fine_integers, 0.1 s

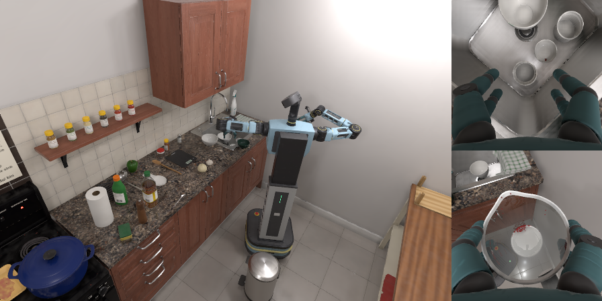R 428 -167 1167, 50 43 -75, 64 -77 -1, 112, tips 19 -67 128, 19 67 129, -19 60 133, -19 -62 132. L 428 462 946, 33 8 -94, 20 -98 -1, 81, tips 19 48 132, 19 -50 132, -19 -50 131, -19 50 132. Base. Camera -1693 381 2231, 82 4 -57, 9 -99 6
42830,-16725,116681,-25672,-9288,-9614,11170,1879,-6682,12821,1857,6655,12903,-1857,5987,13253,-1857,-6214,13176,42759,46160,94581,-30362,-3106,-5275,8149,1903,4764,13154,1857,-5005,13151,-1857,-4971,13133,-1857,4997,13158,0,0,0

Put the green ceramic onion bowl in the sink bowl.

42832,-16749,116723,-25672,-9281,-9610,10219,1757,-4785,13319,1957,3656,13403,-1757,88,12853,-1657,-114,12876,41519,41576,98497,-29472,-5368,-4294,6285,1903,3664,13154,1857,-3905,13151,-1857,-3871,13133,-1857,3997,13158,-2,-1,1
